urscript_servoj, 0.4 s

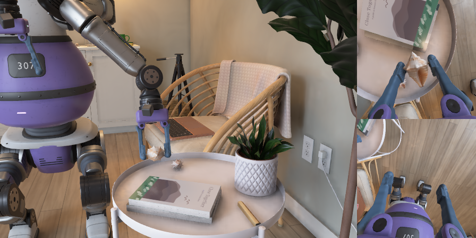R joints 90 4 -82 79 89 -98 76, 479 40 831, 0 0 -100, 0 -100 0, 100. L joints 96 -21 135 99 -62 -45 85, 509 375 592, 33 0 -94, 0 -100 0, 52. Torso joints 56. Camera 1315 257 917, -94 22 -27, 23 97 -2
servoj([1.5761, 0.0664, -1.4344, 1.3867, 1.5506, -1.7064, 1.3195]) # right
rq_move(0) # right
servoj([1.6696, -0.3671, 2.3607, 1.7221, -1.0768, -0.7852, 1.4844]) # left
rq_move(123) # left
set_torso([0.056])

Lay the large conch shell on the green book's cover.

servoj([1.6187, -0.3154, 2.3282, 1.3741, -1.3789, -0.6756, 1.9590]) # left
rq_move(153) # left
